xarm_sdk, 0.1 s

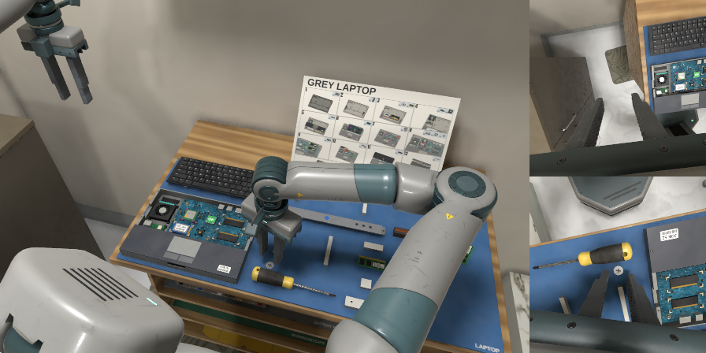R 477 -146 880, 0 0 -100, 51 86 0, 32. L 700 336 1154, 0 0 -100, -19 -98 0, 50. Base. Camera -56 -180 1696, 69 6 -72, 8 -100 0
right.set_servo_cartesian([477.1, -145.9, 880.2, -180.0, 0.0, 149.4])
right.set_gripper_position(212)
left.set_servo_cartesian([699.8, 336.0, 1153.7, 179.9, 0.2, -11.1])
left.set_gripper_position(329)
base.move(0.0, 0.0, 0.0)

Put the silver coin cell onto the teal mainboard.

right.set_servo_cartesian([476.5, -145.4, 862.5, -179.9, 0.0, 150.2])
left.set_servo_cartesian([699.7, 335.9, 1153.8, 180.0, 0.2, -11.1])
base.move(0.0, 0.1, 0.0)
